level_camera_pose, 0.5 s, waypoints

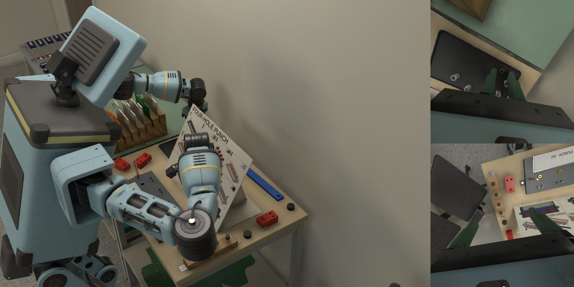R -86 1039 1105, 0 100 0, -52 0 85, 110. L -148 1223 1765, -16 98 14, 69 1 72, 25. Base. Camera 1280, -2 60 80, 100 4 0
R479760526500600500448500585110 L463806691484598514569501572025 B500500500

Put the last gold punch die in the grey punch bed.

L463814691484598514569500572025
